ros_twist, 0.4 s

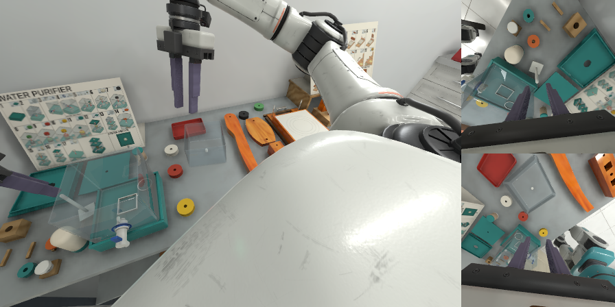R 470 -274 319, -6 28 -96, -99 -16 2, 40. L 641 98 172, 8 -24 -97, 95 32 0, 42. Base. Head -49 49. Camera 122 -59 568, 44 -50 -75, -75 -66 0

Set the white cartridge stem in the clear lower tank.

right_twist: {linear: {x: 0.000, y: 0.000, z: 0.000}, angular: {x: 0.00, y: 0.00, z: 0.00}}
right_gripper: {position: 0.040}
left_twist: {linear: {x: -0.004, y: -0.007, z: -0.114}, angular: {x: -0.03, y: 0.00, z: 0.00}}
left_gripper: {position: 0.042}
cmd_vel: {linear: {x: 0.000, y: 0.000}, angular: {z: 0.000}}
head: {pan: 0.00, tilt: 0.00}
